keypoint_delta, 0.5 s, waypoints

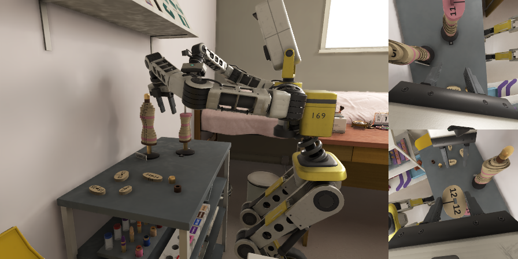R -26 60 1119, -24 84 -49, -90 0 45, 53. L -111 149 1007, 20 94 27, 81 0 -59, 53. Base. Camera 391, 0 23 97, 100 0 0

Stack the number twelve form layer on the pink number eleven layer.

R472515542521499504521499478 L500500500 B500500500
